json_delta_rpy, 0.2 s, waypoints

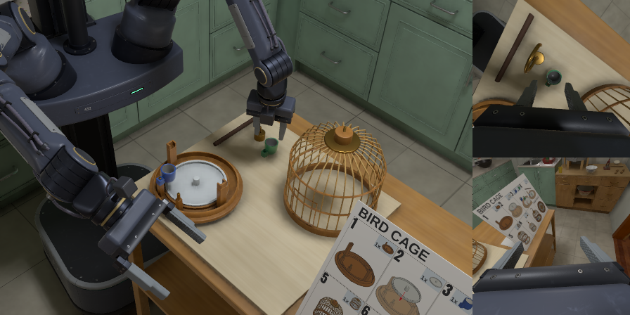R 828 -188 314, 75 43 -50, 50 -87 0, 110. L 467 281 87, -9 11 -99, 78 63 0, 52. Base. Camera 1328 -454 1115, -57 42 -71, 57 82 3

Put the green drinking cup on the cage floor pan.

{"right": {"position": {"x": -0.1, "y": -1.3, "z": -0.2}, "rotation": {"roll": -0.1, "pitch": 0.2, "yaw": -0.1}}, "left": {"position": {"x": -0.5, "y": 6.8, "z": -10.7}, "rotation": {"roll": -0.1, "pitch": 0.0, "yaw": 1.2}}, "base": {"forward": 0.7, "left": -0.5, "turn_left": 0.0}}
